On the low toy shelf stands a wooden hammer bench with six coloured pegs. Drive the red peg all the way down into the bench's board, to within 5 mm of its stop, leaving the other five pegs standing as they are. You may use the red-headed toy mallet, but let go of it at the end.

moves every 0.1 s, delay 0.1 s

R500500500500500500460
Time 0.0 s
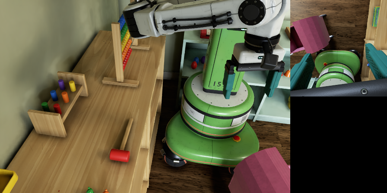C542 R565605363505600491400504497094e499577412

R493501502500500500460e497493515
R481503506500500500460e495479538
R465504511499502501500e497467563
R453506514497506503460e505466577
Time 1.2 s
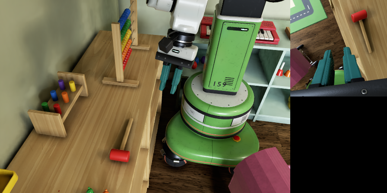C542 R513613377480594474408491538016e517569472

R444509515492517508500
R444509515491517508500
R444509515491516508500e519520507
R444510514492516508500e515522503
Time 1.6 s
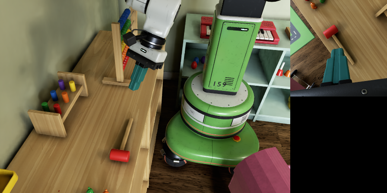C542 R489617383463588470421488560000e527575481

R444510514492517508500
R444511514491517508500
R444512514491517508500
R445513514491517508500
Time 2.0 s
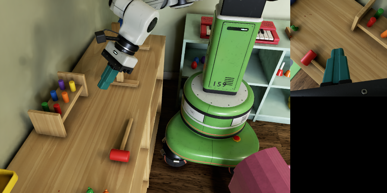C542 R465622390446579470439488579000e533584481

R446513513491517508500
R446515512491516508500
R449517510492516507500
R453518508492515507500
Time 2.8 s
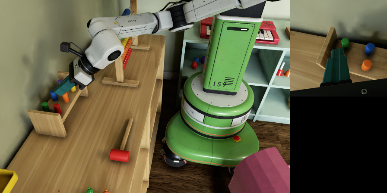C542 R428636398424562482477499597000e532601468

hold
hold
hold
hold
hold
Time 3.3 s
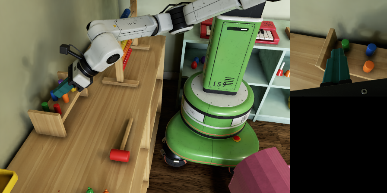C542 R427636398423562483478500598000e532602467

R500499499
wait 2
R499500499
R495503498
R491506497
R490508497
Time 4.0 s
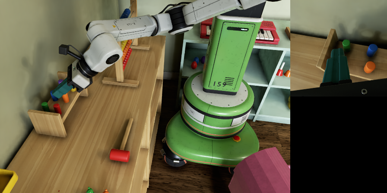C542 R427636397423562483478500598000e531602466

R492509498
R495510499
R497510500
R499510500
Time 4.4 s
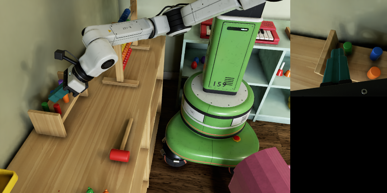C542 R423640396423562483478500598000e529603463

R500510500
R500510500
R500511500
R500512499e501503498
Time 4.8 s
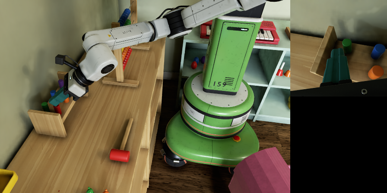C542 R423645396423562483478500598000e530604462

R501516500e501503498
R501521501e501505496
R502524500e501506495
R501524500e500506494
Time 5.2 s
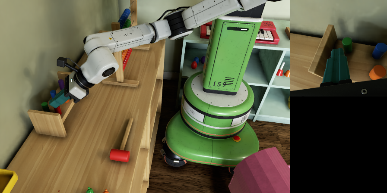C542 R422647396422560482478500597000e531605462

R501524500e500505494
R501523500e500504494
R502521500e500504495
R502519500e499503495
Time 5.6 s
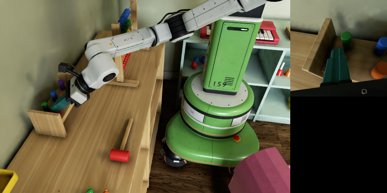C542 R422652396422560482478500597000e532607460

R502518500e499502496
Re498501496
hold
hold
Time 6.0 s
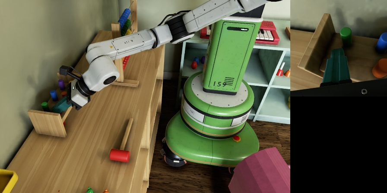C542 R422654396422560482478500597000e532608460

R501514500
R501516500
R502517500501501497500
R502518500
hold
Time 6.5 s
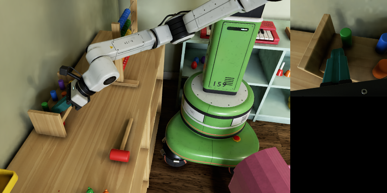C542 R422654396421559482478500597000e532608459

hold
hold
R503508500
R504496500501500496540
R506479501501500497540
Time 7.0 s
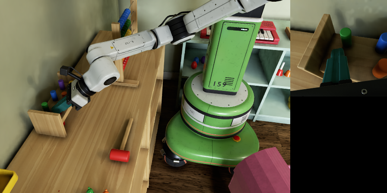C542 R423654396421559482478500598000e532609459

R508462502500500498540e497485514
R512456503500500499540e499484517
R516458503500500500540e502487517
R521460505500500500540
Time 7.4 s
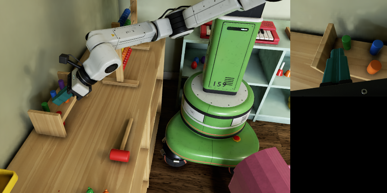C542 R426641397423561483478500598003e532604465

R523462505500500499540
R524466505500500500540
R524472505500500500540
R521478505500500500540
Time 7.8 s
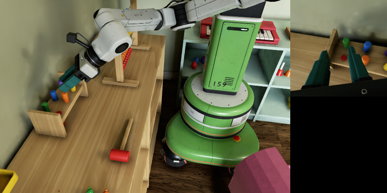C542 R435626399423561483478500598039e535600471

R515485503500500500540
R508492502500500500537
hold
hold
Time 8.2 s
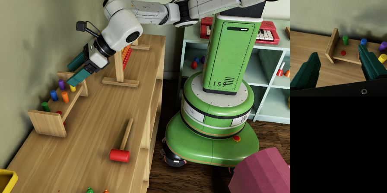C542 R442619400423561483478500598075e538599475

hold
hold
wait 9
R500500501
hold
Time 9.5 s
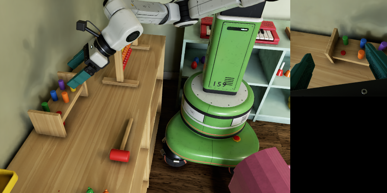C542 R442619400423561483478500598094e538599475

hold
hold
hold
hold
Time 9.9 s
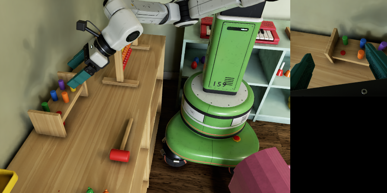C542 R442619401423561483478500598094e538599475

hold
hold
hold
hold
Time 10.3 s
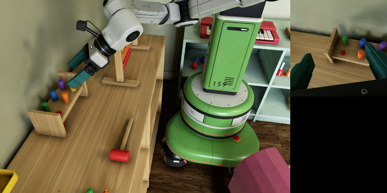C542 R442619401423561483478500598094e538599475

done
